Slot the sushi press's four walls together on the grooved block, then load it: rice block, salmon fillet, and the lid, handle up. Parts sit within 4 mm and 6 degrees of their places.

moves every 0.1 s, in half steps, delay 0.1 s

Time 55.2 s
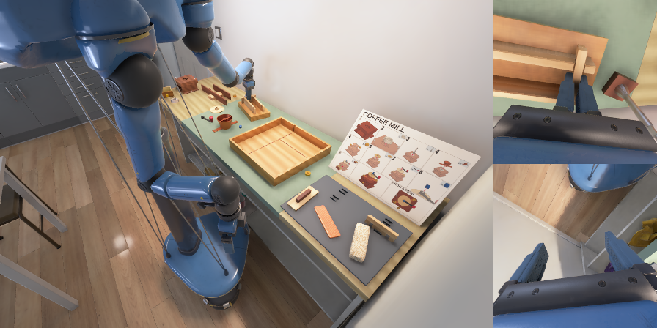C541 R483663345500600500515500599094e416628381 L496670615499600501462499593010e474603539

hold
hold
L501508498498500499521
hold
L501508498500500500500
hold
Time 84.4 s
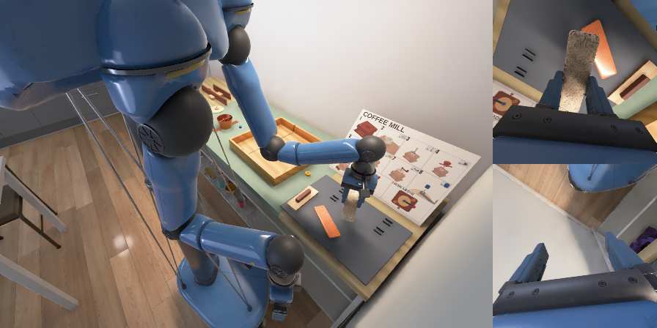C541 R516663301500600500515500599094e449628337 L586655373505600497411505545039e520623411

L470498603498488490500
L468500602499486493500
L468500602500486496500
L470500603502486496500
L470500603502486496500
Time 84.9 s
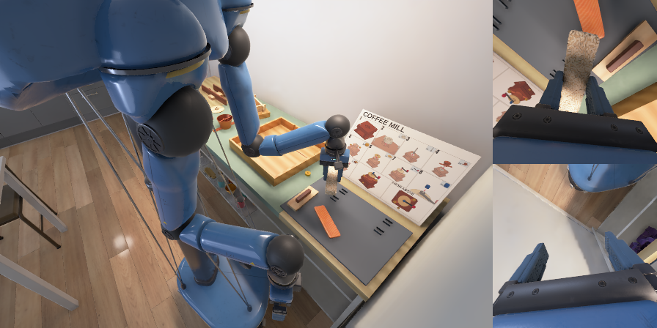C541 R516663301500600500515500599094e449628337 L577654402513599495407514533039e502630426

L467500604504486497500
L467500604503484499500
L467502604504484500500
L469502605505486498500
L469500605505486498500
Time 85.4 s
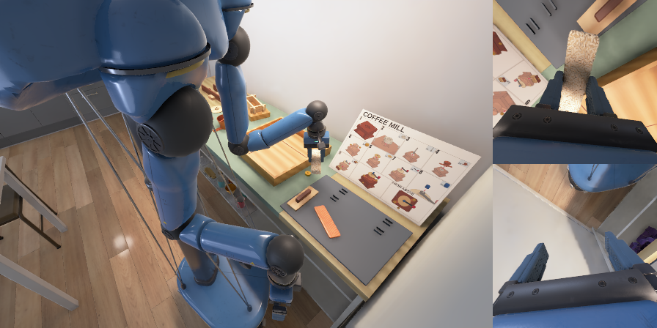C541 R516663301500600500515500599094e449628337 L568654430516599499403515521039e488632431

L466500606506486501500
L466500606506484501500
L468500602506484501500
L470500592505488503500
L476500577504490502500
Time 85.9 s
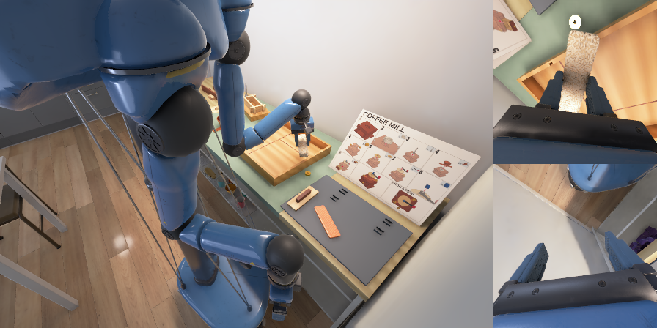C541 R516663301500600500515500599094e449628337 L559654458515599506401515508039e483632429

L484500555504492502500
L490500533
L497500516502498501500
L499500506
hold
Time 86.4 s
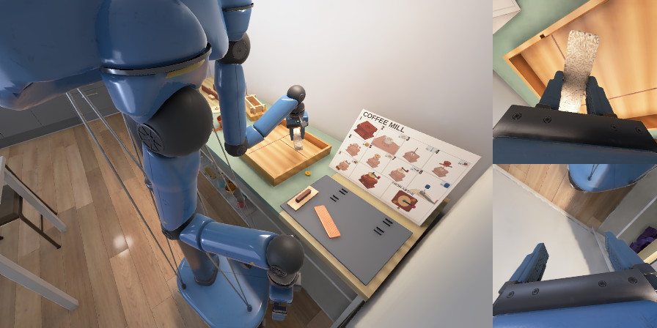C541 R516663301500600500515500599094e449628337 L556654469514599508401514503039e485632429

hold
hold
B495504500
B488512500
B480520500
B474525500
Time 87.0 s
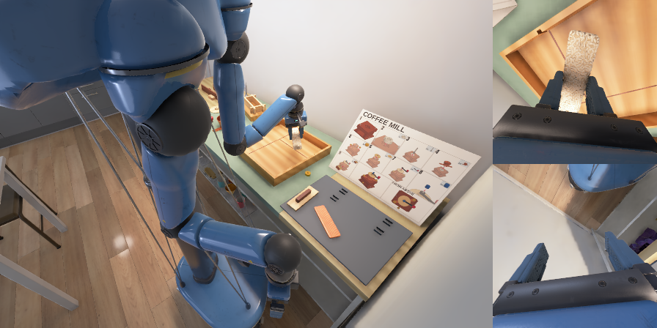C541 R514664304499600501515499599094e447628339 L554654472513599509401513503039e483632432

B471527500
B473526500
B478522500
L504498493 B486514500
B495505500
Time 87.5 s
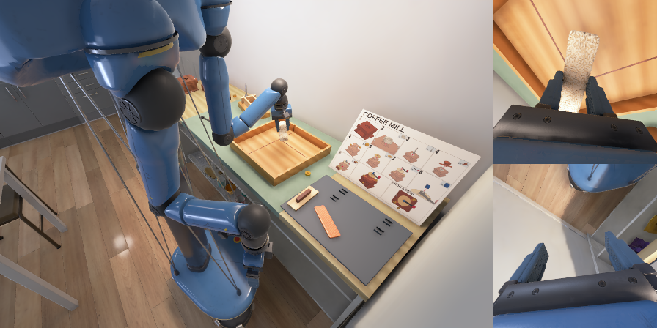C541 R501663321500600500515500599094e435628355 L540654489514599508401514503039e471632448

hold
hold
hold
hold
hold
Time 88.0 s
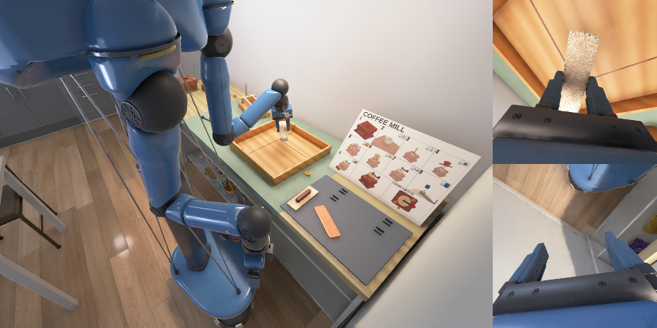C541 R502664320500600500515500599094e434628356 L541654488514599508401513503039e470632449

hold
hold
hold
hold
L496498509500498500500
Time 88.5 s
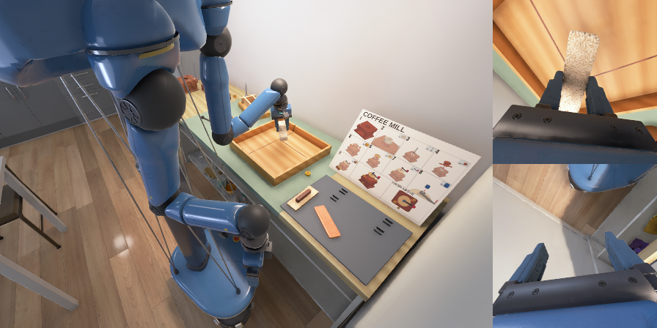C541 R501663321500600500515500599094e434628356 L540654489514599508401514503039e470632449

L490498524500496500500
L484498546502494501500
L479500565504492502500
L474500581503490504500
L470498594503488504500
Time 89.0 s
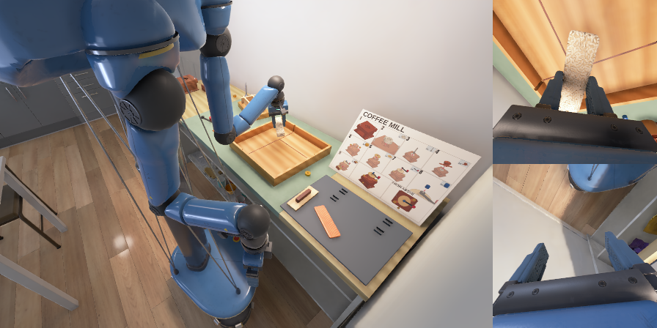C541 R501663321500600500515500599094e434628356 L536654500513599510401513498039e472632450

L467498600501486503500
L466498601501486503500
L466498601500486504500
L467498600500486504500
L468498598498486504500
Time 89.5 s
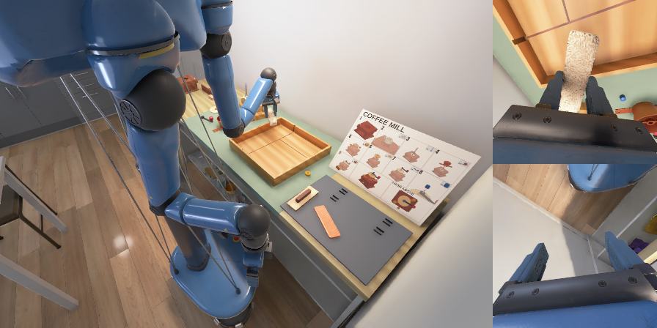C541 R501663321500600500515500599094e434628356 L527654528508599511402510485039e480631461

L468498598497486505500
L465498599495486506500
L465498599491486505500
L466498597488486505500
L469498596488488507500
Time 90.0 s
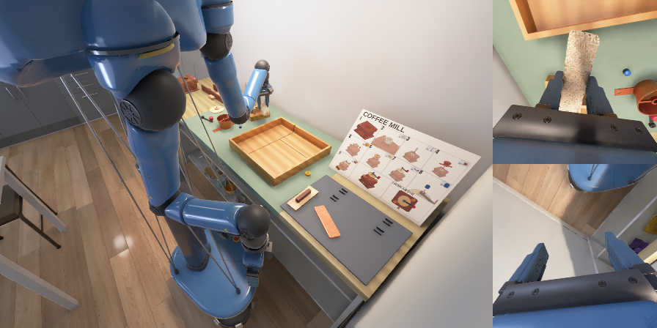C541 R501663321500600500515500599094e434628356 L518654555503600505404504472039e486625481

L468498598493490505500
L468498598499492502500
L470498599501492498500
L470500597
L473504587502498501500
